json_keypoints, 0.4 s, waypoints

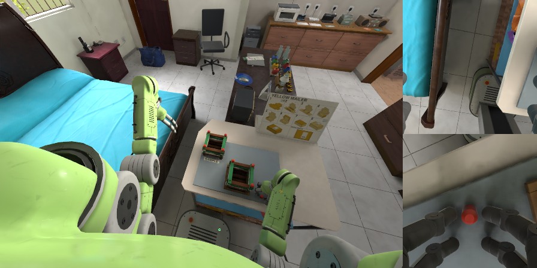R 357 -272 29, 0 0 -100, 32 95 0, 25, tips 18 -20 147, 18 20 147, -18 20 146, -18 -20 147. L 471 347 282, 0 0 -100, 18 -98 0, 126, tips 18 74 147, 18 -74 147, -18 -74 147, -18 74 147. Base. Camera 102 20 846, 56 16 -81, 27 -96 0
{"right": {"points": [356.6, -272.3, 149.0, 349.5, -293.5, 29.0, 363.8, -251.2, 29.0], "thumb": [18.4, -20.2, 146.6], "index": [18.4, 20.4, 146.5], "middle": [-18.4, 19.9, 146.2], "ring": [-18.4, -20.1, 146.6]}, "left": {"points": [470.8, 346.8, 402.3, 484.2, 274.9, 282.3, 457.5, 418.5, 282.2], "thumb": [18.4, 74.0, 146.6], "index": [18.4, -74.1, 146.5], "middle": [-18.4, -74.1, 146.5], "ring": [-18.4, 74.1, 146.5]}, "base": [0.0, 0.0, 0.000]}

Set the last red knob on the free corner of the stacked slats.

{"right": {"points": [356.7, -272.3, 147.9, 351.3, -288.4, 27.9, 362.1, -256.3, 27.9], "thumb": [18.4, -15.3, 146.5], "index": [18.4, 15.4, 146.5], "middle": [-18.4, 15.9, 146.2], "ring": [-18.4, -15.1, 146.6]}, "left": {"points": [470.9, 346.9, 402.4, 484.2, 275.0, 282.4, 457.5, 418.6, 282.3]}}
